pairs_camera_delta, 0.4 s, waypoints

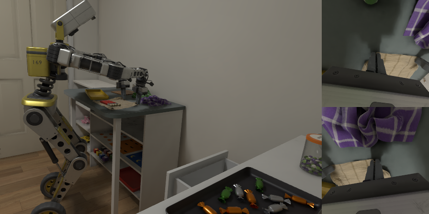R -158 -33 1507, -17 92 35, 67 37 -64, 2. L -275 -69 1623, 6 100 7, 70 1 -72, 2. Base. Camera 1142, 7 -97 -23

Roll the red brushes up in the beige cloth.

R: rotation rx=-0.1 ry=-0.1 rz=+0.5 grip=+27 | L: position x=+0 y=+0 z=+0 rotation rx=+0.1 ry=+0.0 rz=+0.0 grip=+29 | base forward=+0 left=+0 turn_left=+0.0
